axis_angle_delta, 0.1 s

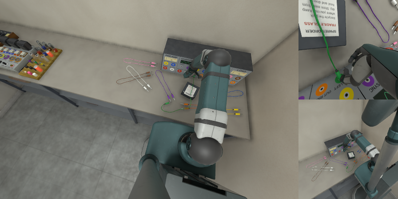R 696 -18 930, 49 -54 -68, -13 73 -67, 14, tips 17 27 106, 17 67 108, 7 44 74. Base. Camera -2 189 1778, 40 11 -91, 26 -96 0

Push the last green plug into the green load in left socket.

position: -1.8 3.8 1.4; rotation: 0.61 -0.58 -0.53 3.6; thumb: 0.0 0.0 0.0; index: 0.0 0.0 0.0; middle: 0.0 -0.1 -0.1
base: 0.0 0.0 0.0
